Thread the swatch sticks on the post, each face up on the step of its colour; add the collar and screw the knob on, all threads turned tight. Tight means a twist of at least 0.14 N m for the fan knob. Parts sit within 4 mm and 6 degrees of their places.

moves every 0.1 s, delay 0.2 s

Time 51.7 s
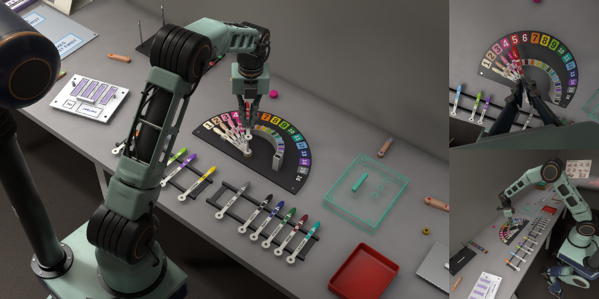C549 R522782523499600500600501502009e486669456

R500510500
R500514500
R500517500
R500517499
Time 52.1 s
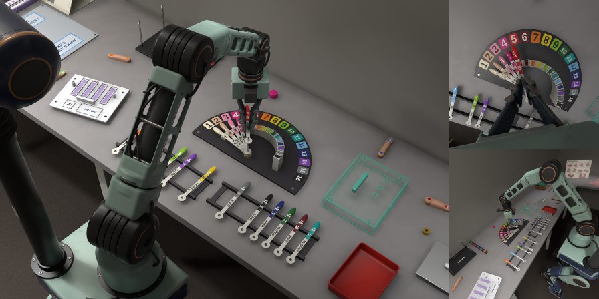C549 R522786524499600500600501501009e487670458

R500516499
R500512500
R500507500
R500503500
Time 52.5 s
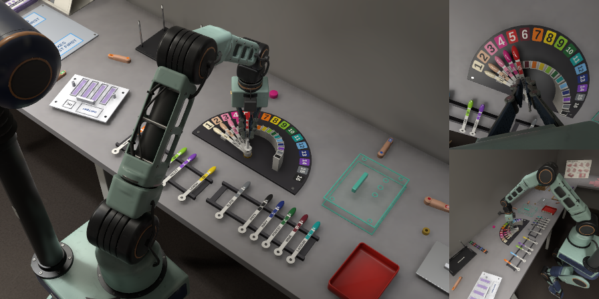C549 R522794524499600500600501501009e489673460

hold
hold
R500500500500500500514
hold
hold
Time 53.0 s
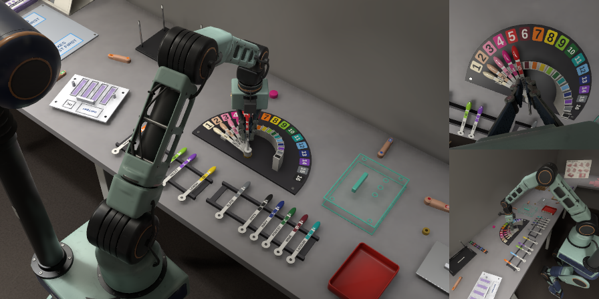C549 R522795524499600500600501501009e489674461

hold
R500499500
R500494500
R500486500
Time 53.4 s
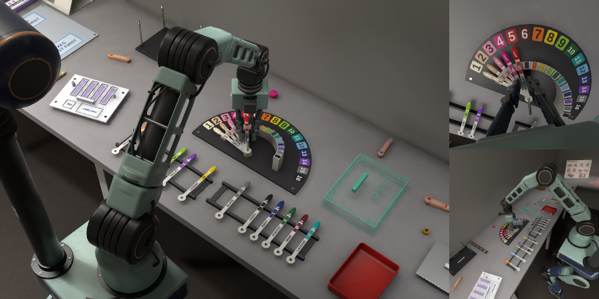C549 R522795524499600501600501501023e489674461

R500473500
R501464497500501500500
R506467482500504500500
R511476466500508500500
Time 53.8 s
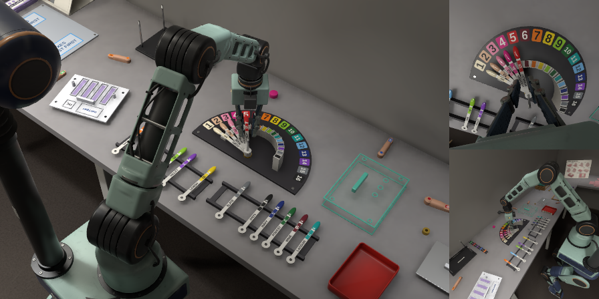C549 R522786523499600501600501501023e487669457

R513487455500510501500
R514496451500511501500
R516500449499512500500
R515500449499512500500
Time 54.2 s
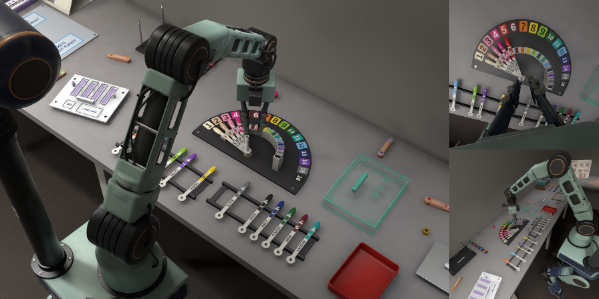C549 R526777511499600501600501491023e485662447

R514500449500512500500
R515500449500511500500
R515500450499511500500
R515500450499511501500
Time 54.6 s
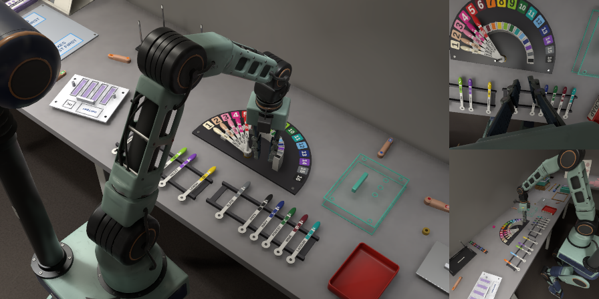C549 R532778488500600502596501473023e484656436

R515501449499511500500
R515503450499512500500
R514508451499512500500
R514513453499510500500
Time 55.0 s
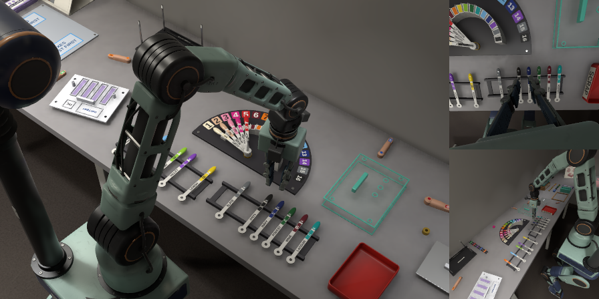C549 R539778466500600501591501458023e483653427

R511521462499508500500
R508527472499507500500
R504524485
R502516495
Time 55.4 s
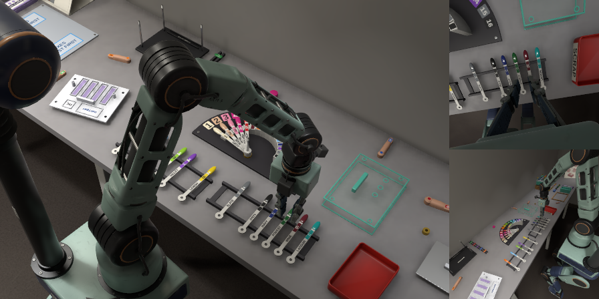C549 R545784446499600501583501444023e486653423

R500508500
hold
hold
hold
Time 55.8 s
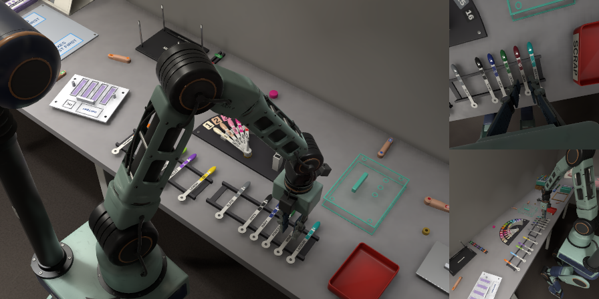C549 R546792442499600501581501441023e492656425

R500503500
R500508500
R500513500
R501517500
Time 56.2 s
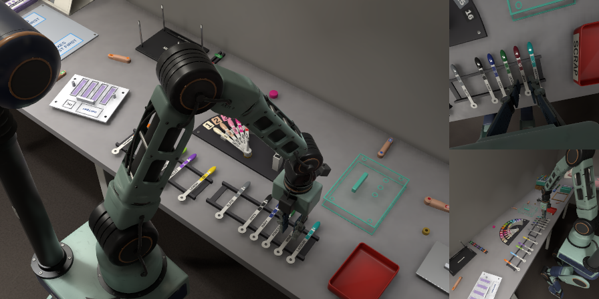C549 R546792442499600500581501441023e492656425

R501515500
R501510501
R500504501
hold
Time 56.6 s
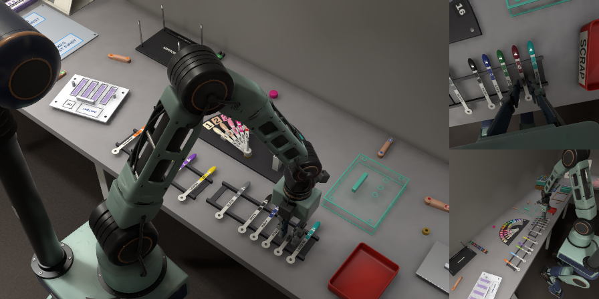C549 R546798443499600500581501441023e496659427

hold
R500500500500501499477
hold
R499500500500500500500
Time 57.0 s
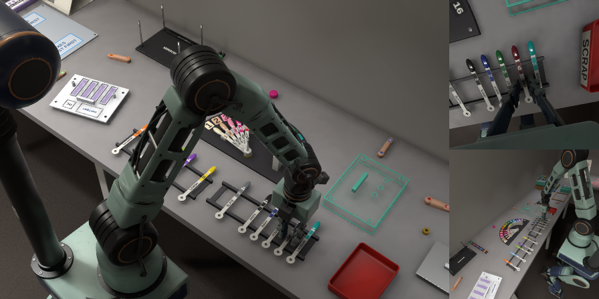C549 R546799443500600501581500441021e497659428

hold
hold
hold
R501496500
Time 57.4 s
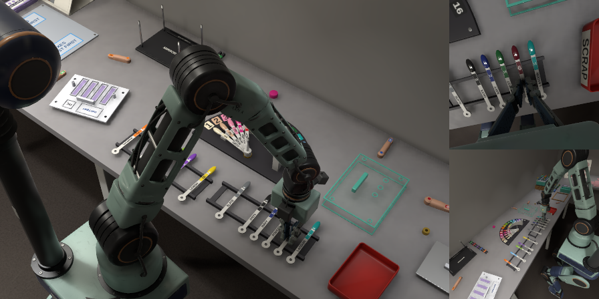C549 R546799443500600501581500441009e497659428

R501490500
R499479502
R498466506500499500500
R496459516500497500500
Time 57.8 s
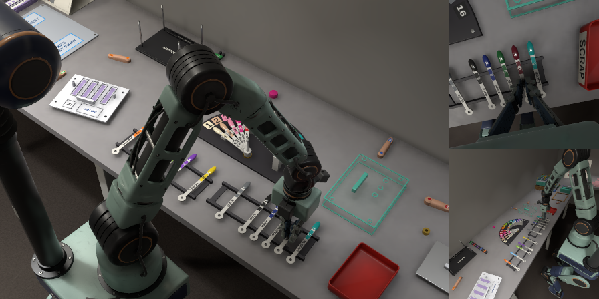C549 R546796443500600501581500441009e496658427

R493461529500495501500
R490470540500494501500
R487482548500493501500
R486493552500492500500
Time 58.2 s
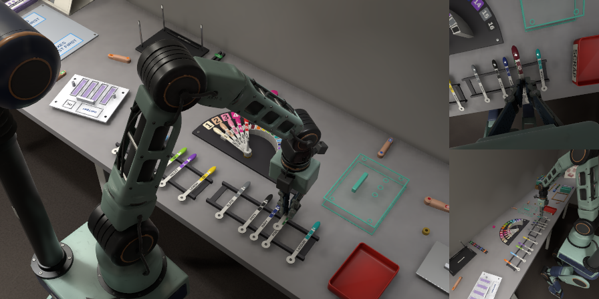C549 R544780452500600501584500445009e485653423

R486499554500491500500
R485500553501491500500
R485500554501491500500
R486501553501492500500
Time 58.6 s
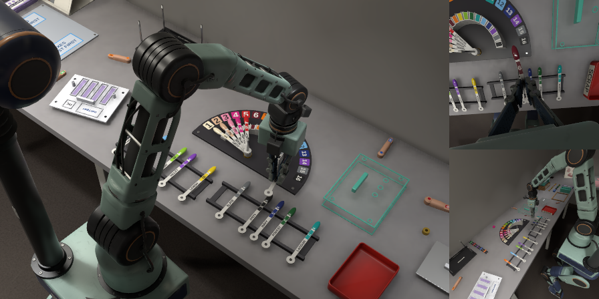C549 R538776474500600500590500456009e483654429

R486501553501492500500
R486501554501491500500e501513528
R485501553501491500500
R486503551501492500500
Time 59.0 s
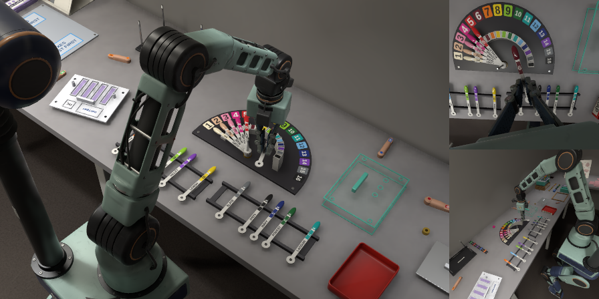C549 R531776501500600500595500470009e485660443

R487505548501493500500
R490507537500494500500
R495509521
R498508509501498500500
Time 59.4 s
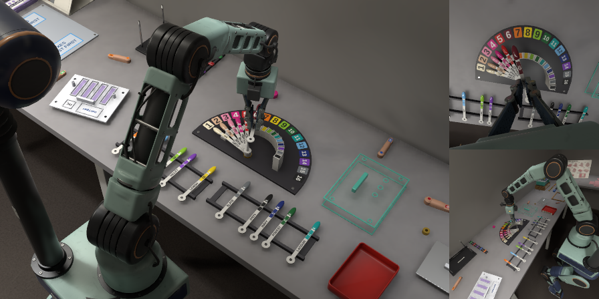C549 R525778520499600500598501479009e485666453

R499504502
hold
hold
hold
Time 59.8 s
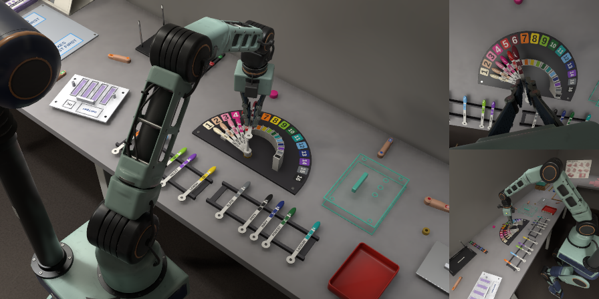C549 R524780523499600501598501482009e486669457

R500503500
R500506500
R500509500
R500511500
R500513500
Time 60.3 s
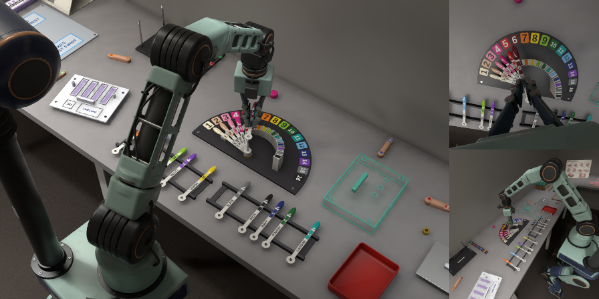C549 R524782523499600500598501482009e486669457

R500515500
R501517500
R500519499
R500516500
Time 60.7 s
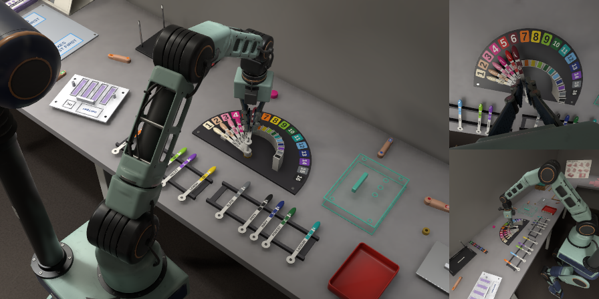C549 R524788523499600500598501482009e488672460

R500509500
R500504500
hold
hold
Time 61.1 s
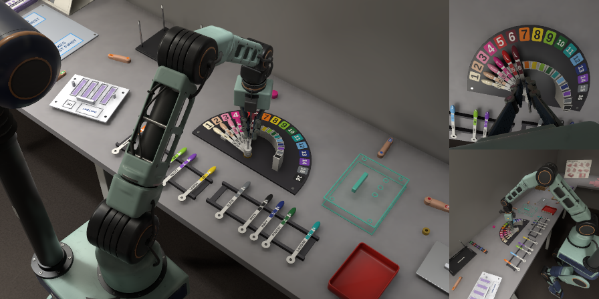C549 R524794523499600501598501482009e489674461

hold
R500500500500500500514
hold
hold
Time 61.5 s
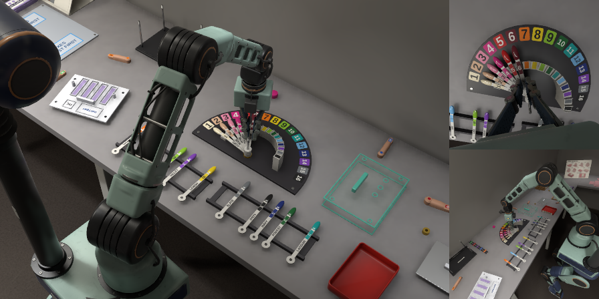C549 R524794523499600501598501482011e489674461

hold
R500496500
R500490500
R499480500
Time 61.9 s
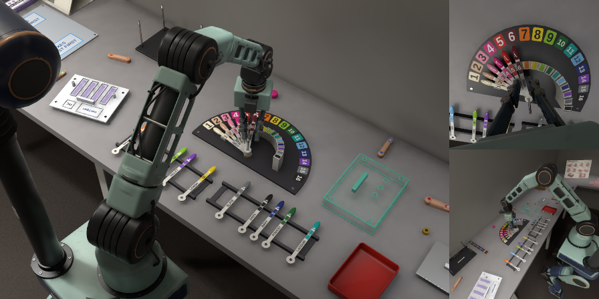C549 R524794523499600501598501482023e489674461

R498468500
R487465500500502500500
R469472500500505500500
R455485500500507500500
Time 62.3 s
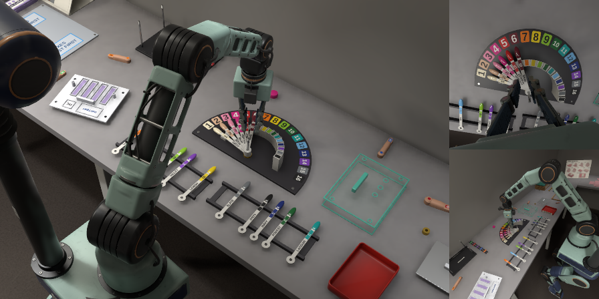C549 R522781523499600501598501481023e485668456

R449494500500509500500
R448499499499509501500
R447500500500509501500
R446500500500509501500
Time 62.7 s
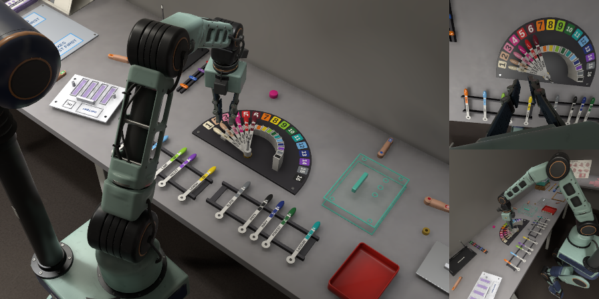C549 R504778523500600501595500470023e477663453

R446500499500509500500
R446500500499509500500
R447500500499508501500
R448501500500508501500
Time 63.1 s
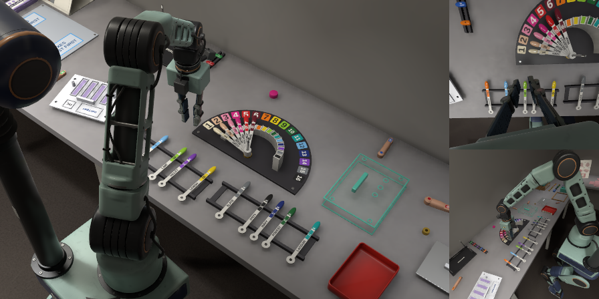C549 R477777523500600501590500456023e464659451

R447502499500509501500
R446505499500509501500
R447509500500509500500
R454516500500507500500
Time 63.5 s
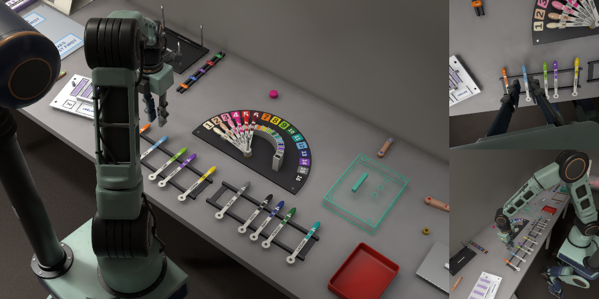C549 R457778523499600500584501446023e458659450

R463525500500506501500
R477527500500504501500
R491521500
R498512499
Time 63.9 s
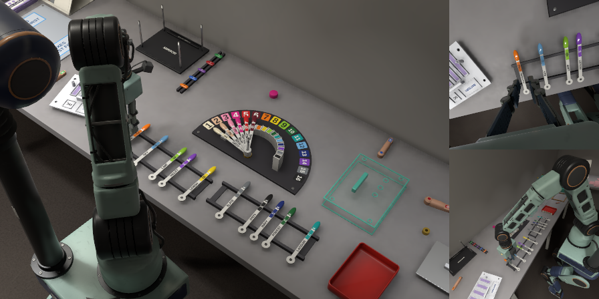C549 R438787522500600500578500437023e449661454

R500504500
hold
hold
R500504500
R500508499
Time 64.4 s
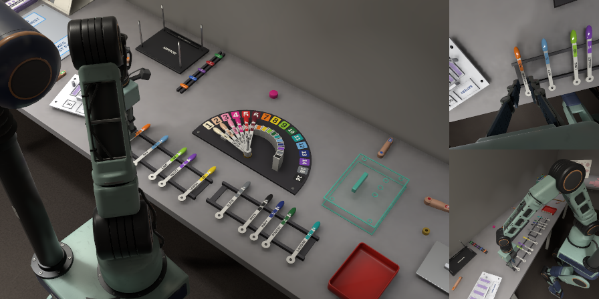C549 R437791522499600500578501437023e448664457

R500513499500501500500
R501517500
R501515500
R500509500
